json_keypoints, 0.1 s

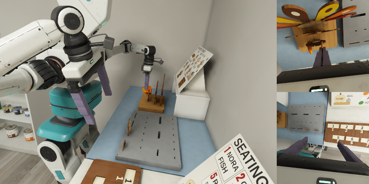R 314 -294 280, 17 25 -95, 3 -97 -25, 128. L 356 341 117, -1 -1 -100, 5 -100 1, 3. Base. Camera 529 -724 531, -19 90 -39, 97 24 7
{"right": {"points": [293.6, -324.8, 394.6, 312.0, -222.7, 299.2, 315.8, -365.8, 261.6]}, "left": {"points": [356.4, 342.6, 236.8, 356.3, 329.7, 116.9, 355.0, 352.7, 116.7]}, "base": [0.0, 0.0, 0.000]}

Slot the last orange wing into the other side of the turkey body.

{"right": {"points": [293.5, -324.9, 394.5, 311.9, -222.8, 299.0, 315.7, -365.8, 261.4]}, "left": {"points": [356.4, 342.6, 230.8, 356.2, 331.2, 110.9, 355.1, 351.2, 110.7]}, "base": [0.1, -0.1, 0.000]}
